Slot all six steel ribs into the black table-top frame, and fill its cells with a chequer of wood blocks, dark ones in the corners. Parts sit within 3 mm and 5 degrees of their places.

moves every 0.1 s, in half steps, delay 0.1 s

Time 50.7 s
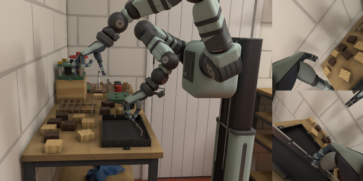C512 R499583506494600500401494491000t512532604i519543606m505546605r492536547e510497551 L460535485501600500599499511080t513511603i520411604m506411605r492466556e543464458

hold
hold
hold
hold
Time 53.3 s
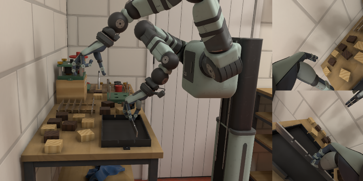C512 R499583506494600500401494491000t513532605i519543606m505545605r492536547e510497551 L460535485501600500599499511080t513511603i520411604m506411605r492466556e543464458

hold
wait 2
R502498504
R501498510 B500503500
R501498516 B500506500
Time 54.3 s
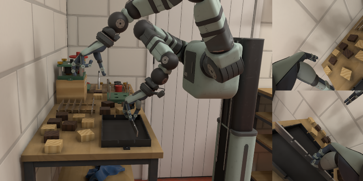C512 R499584507494600500401494491000t513532605i520543606m505545605r492536547e509496550 L461535481501600500599499511080t513511603i520411604m506411605r492466556e544464453

R500496530 B499514500
R499498528 B499514500
R499498528 B500513500
R499498524 B500511500
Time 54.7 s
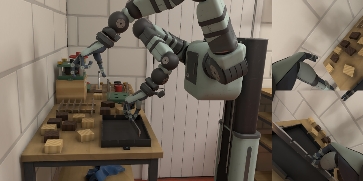C512 R499583507494600500401494491000t512532605i520543606m505545605r492536547e508494547 L462535475501600500599499511080t513511603i520411604m506411605r492466556e545464447

R499498518 B500508500
R501498516 B500506500
hold
hold
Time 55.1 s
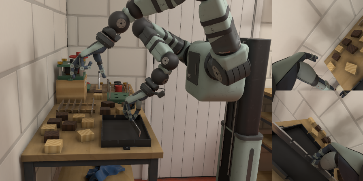C512 R499583506494600500401494491000t512532605i520543606m505545605r492536547e508494547 L462535472501600500599499511080t513511603i520411604m506411605r492466556e545464445

hold
hold
R502500502500502500500e506492496
R500500502500504500500e512486493
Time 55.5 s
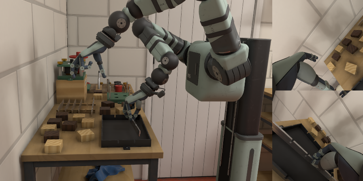C512 R499584507494600500401494492000t512532605i520543606m505545605r492536547e508493546 L462535472501600500599499511080t513511603i520411604m506411605r492466556e545464445

R500498502500504500500e512486493
R502498502500506498500e510488493
R500498504500506500500e510490491
R500500502500506500500e510492491
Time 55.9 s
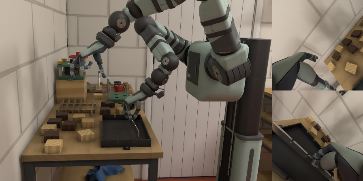C512 R499584507495600500400495495000t512532605i520543606m505545605r492536547e511490544 L462535472501600500599499511080t513511603i520411604m506411605r492466556e545464444

R500500502502506498500e512490491
R502498502502506498500e512490491
R502498504500506500500e510492493
Re506496496
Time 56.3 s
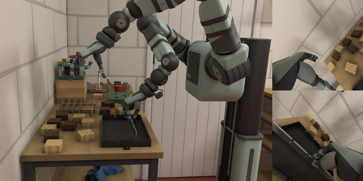C512 R499584507496600502400496500000t513532605i520543606m505545605r492536547e513488542 L462535472501600500599499511080t513511603i520411604m506411605r492466556e545464444

R500500504
R500506502
R502510502
R502510502
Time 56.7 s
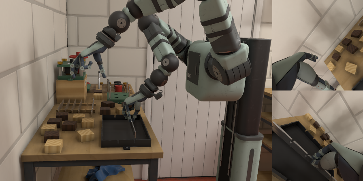C512 R498586507496600502400496501000t512532605i520543606m505545605r492536547e513489541 L462535472501600500599499511080t513511603i520411604m506411605r492466556e545464444

R502510502
hold
hold
hold
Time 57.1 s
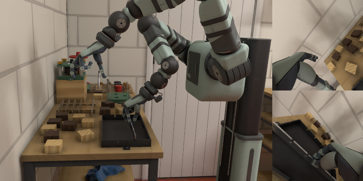C512 R498588507496600502400496501000t512532605i520543606m505545605r492536547e513490540 L462535472501600500599499511080t513511603i520411604m506411605r492466556e545464444

R502500502500502500500i498496498m500496498
hold
R500502502500502500500i499496498
R500506502
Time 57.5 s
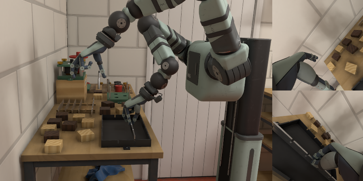C512 R498588507496600502400496502000t512532605i519543606m505545605r492536547e513491540 L462535472501600500599499511080t513511603i520411604m506411605r492466556e545464444

R502508502
R502508502e490516503
R502508502e488520503
R502510502
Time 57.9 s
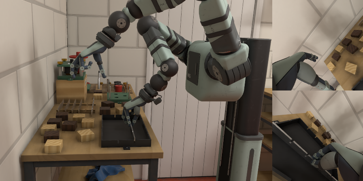C512 R498590507496600502400496502000t512532605i520543606m505545605r492536547e512494540 L462535472501600500599499511080t513511603i520411604m506411605r492466556e545464445

R502508502t503513495i498497498
hold
hold
hold
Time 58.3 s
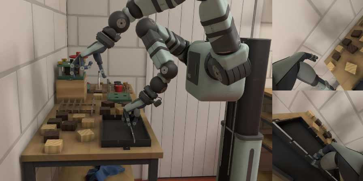C512 R498592507496600502400496502000t512532604i519543606m505545605r492536547e512495539 L462535472501600500599499511080t513511603i520411604m506411605r492466556e545464445

R502500502t502508498i500499500m500497499
Rt501502500m500499500
Rt500499500i500501500m500501500
R502496504
R502480504t500499499i499501500m500501499e508478506
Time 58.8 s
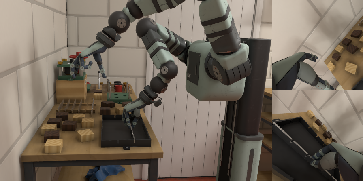C512 R498592507496600502400496502003t512530605i519543606m505546605r492536547e512495539 L462535472501600500599499511080t513511603i520411604m506411605r492466556e545464444

R498464508i500502501m500502500e513460515
R484454531500498500500t500497500i500506501m500504500e504452542
R465458560t500495500i500512501m500506500r500499503
R450474583t501496500i501509500m500504500r500498505
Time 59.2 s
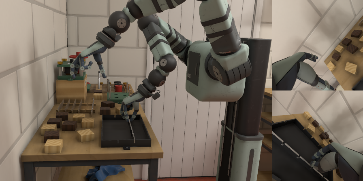C512 R494583513496600502400496501010t512527604i518548607m505550605r492535548e512485548 L462535472501600500599499511080t513511603i520411604m506411605r492466556e545464445

R443490593500498498500t501499500i501505499r500498505
R443498593500496498500i501501499r500499505
R443498595500494498500
R445498595500494498500
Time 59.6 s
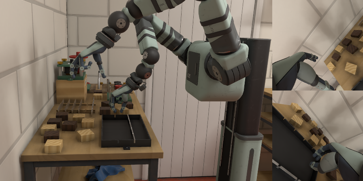C512 R481582533497600501400497499014t513526604i520553605m505552605r492533554e507483573 L462535472501600500599499511080t513511603i520411604m506411605r492466556e545464444

R445500595500494500500e497520638
R443500595500494500500
R441500595500492498500
R441498593500492498500
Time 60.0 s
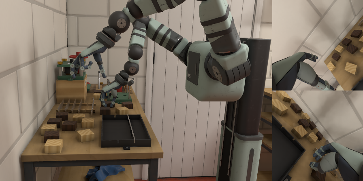C512 R468582553498600500400498494014t513526604i520553605m505552605r492534555e509487602 L462535472501600500599499511080t513511603i520411604m506411605r492466556e545464444

R443498593500494498500
R445500591500496498500
R447500589500496498500
R454502576e522528547
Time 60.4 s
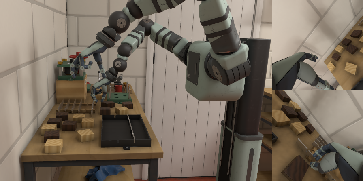C512 R455582573500600499400500490014t513526604i520553605m505552605r492534555e516493620 L462535472501600500599499511080t513511603i520411604m506411605r492466556e545464444

R461504564502498500500
R476512539502498500500
R489518519
R498514506
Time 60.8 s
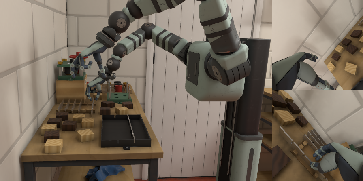C512 R449585583500600500401500489014t513526604i520553605m505552605r492534555e518497624 L462535472501600500599499511080t513511603i520411604m506411605r492466556e545464444

hold
hold
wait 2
R502498496
R504498494
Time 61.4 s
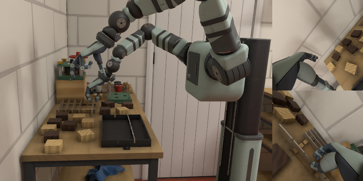C512 R448586583500600500401500489014t513526604i520553605m505552605r492534555e518498624 L462535472501600500599499511080t513511603i520411604m506411605r492466556e545464445

hold
hold
hold
R498508498
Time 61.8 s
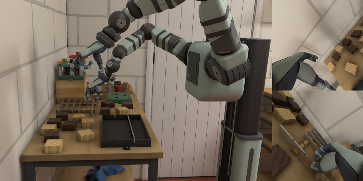C512 R449586582500600500401500489014t513526604i520553605m505552605r492534555e517498624 L462535472501600500599499511080t513511603i520411604m506411605r492466556e545464445

R496520498500498500500
R498524498
R500520498
R502512500
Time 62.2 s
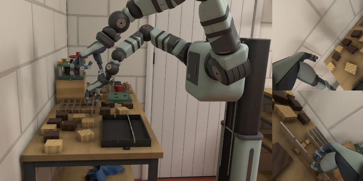C512 R448590582500600500401500488014t513526604i520553605m505552605r492534555e515500623 L462535472501600500599499511080t513511603i520411604m506411605r492466556e545464445

hold
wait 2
Rt500502500i500498500m500499500
Rt500505500i500495500m500496500
Ri500495500
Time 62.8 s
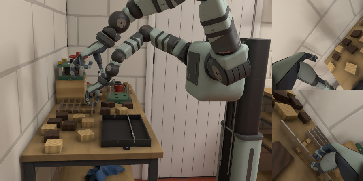C512 R448591582500600500401500488012t513527604i520552606m505552605r492534555e515500623 L462535472501600500599499511080t513511603i520411604m506411605r492466556e545464444

Rt500505500i500494500m500495500
Rt500505500i500494500m500495500
Rt500505500i500494500m500495500
Rt500500499i500498499m500497500
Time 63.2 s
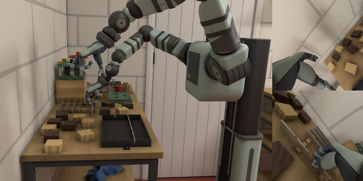C512 R448591582500600500401500488002t513532605i520546606m505546605r492534555e515500623 L462535472501600500599499511080t513511603i520411604m506411605r492466556e545464444

Rt500505498i499496498m500499499
Rt501511496i499495498m500497498r500501498
Rt501514495i499494498m500496497r500500497
hold
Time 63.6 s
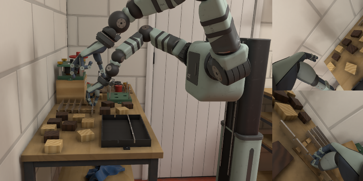C512 R448591582500600500401500488000t513532604i520545606m505545605r492534554e515500623 L462535472501600500599499511080t513511603i520411604m506411605r492466556e545464444

R502496498r500500498
R502488498i498493497r500500498
R502478498m499495498r500500498
R502460498
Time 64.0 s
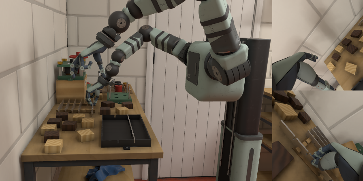C512 R448590582500600500401500488000t513533604i521545606m506545605r492534551e516499623 L462535472501600500599499511080t513511603i520411604m506411605r492466556e545464444

R506446494r500500498
R516442469
R529448442498500502500
R538466420t502512496m500494497r500501498e484474463
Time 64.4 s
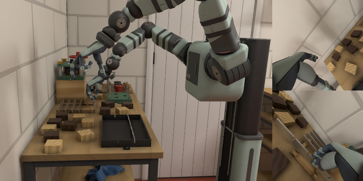C512 R450580578500600500401500488000t512533604i521544605m505546605r492534549e518493621 L462535473501600500599499511080t513511603i520411604m506411605r492466556e545464444

R545484406500500502500e471478447
R547496401
R547498401500500502500
R549498403500500504500t502512496r500501500
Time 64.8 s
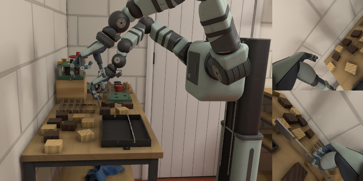C512 R459577558499600499401499488000t513533604i521544605m506546605r492535547e512487608 L462535472501600500599499511080t513511603i520411604m506411605r492466556e545464445

R549498403
R547496403498500504500
R547496403e485490395
R547496405e491496394
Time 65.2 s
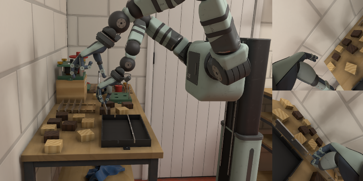C512 R469577538496600500401496488000t513533605i521544605m506546605r492536547e507483586 L462535472501600500599499511080t513511603i520411604m506411605r492466556e545464445

R547498403498500502500e498498390
R547498405e506502392
R545500410500500502500e513508399
R540510422
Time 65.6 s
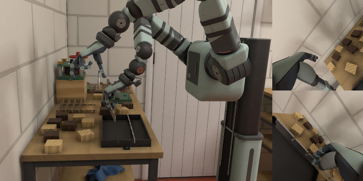C512 R479577517495600499401495488000t513533605i521544605m506546605r492536547e509483562 L462535472501600500599499511080t513511603i520411604m506411605r492466556e545464445

R533520438
R518526465
R509526487
R504514500
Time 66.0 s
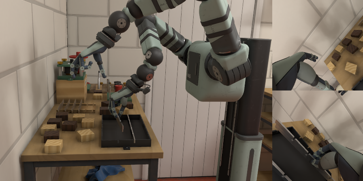C512 R485582505495600500401495488000t513533605i521544605m506546605r492536547e510487551 L462535472501600500599499511080t513511603i520411604m506411605r492466556e545464445

hold
R502498502
hold
Rt503512496
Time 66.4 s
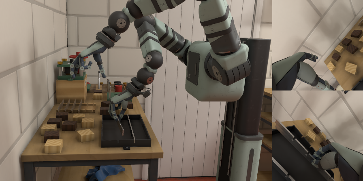C512 R485584505495600499401495488000t513533605i521544605m506546605r492536547e510488550 L462535472501600500599499511080t513511603i520411604m506411605r492466556e545464445

hold
R500498506
hold
hold
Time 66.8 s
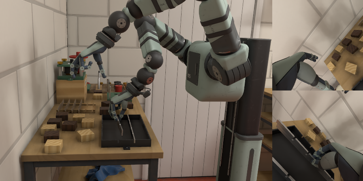C512 R485584505495600500401495488000t513533605i521544605m506546605r492536547e509487551 L462535472501600500599499511080t513511603i520411604m506411605r492466556e545464444

hold
R502498504500502502500
hold
R500500502500502500500
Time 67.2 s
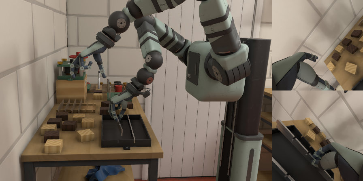C512 R485584506494600500401494489000t513533605i521544605m506546605r492536547e510488550 L462535472501600500599499511080t513511603i520411604m506411605r492466556e545464444

R500500500502504500500
R502500500504506502500
R502500502504506502500
R502500502502504502500
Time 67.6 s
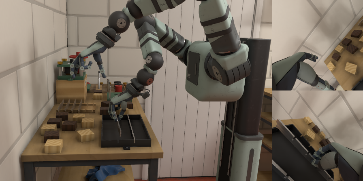C512 R485585506494600502401494492000t514533605i521544605m506545605r492536547e510488547 L462535472501600500599499511080t513511603i520411604m506411605r492466556e545464444

R502500502502504502500
Ri498494498m499494496
R500500502502502500500
R500504502
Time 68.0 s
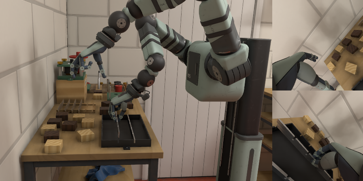C512 R485585506493600504400493494000t514533605i521545606m506545605r492536547e511489546 L462535472501600500599499511080t513511603i520411604m506411605r492466556e545464445

R502510502
R502512502
R502510504
R502504504
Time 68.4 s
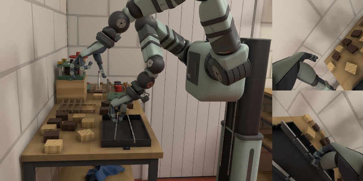C512 R484588506493600504400493494000t514533605i521545606m505545604r492536547e510491545 L462535472501600500599499511080t513511603i520411604m506411605r492466556e545464445

R502500502
hold
hold
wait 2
R502496502498498498500
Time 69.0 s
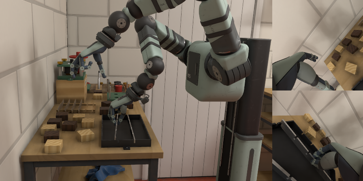C512 R484588506493600504400493494000t514533605i521545606m505545604r492536547e510491545 L462535472501600500599499511080t513511603i520411604m506411605r492466556e545464444

R502496502498496498500
R500498504498494498500
R500498504498494498500
R502498502498494496500t501512495i498493497m499495498
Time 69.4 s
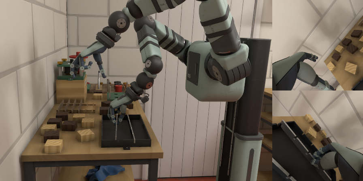C512 R484588506495600502401495491000t514533605i521545606m505545604r492536547e509491547 L462535472501600500599499511080t513511603i520411604m506411605r492466556e545464444

R502498502498494496500
hold
R502498502500496498500
hold
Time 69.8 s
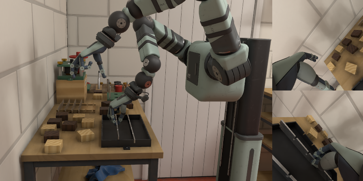C512 R484588506497600501401497487000t513533604i520545606m505545605r492536547e508490550 L462535472501600500599499511080t513511603i520411604m506411605r492466556e545464444

R500496504
hold
hold
R502498502
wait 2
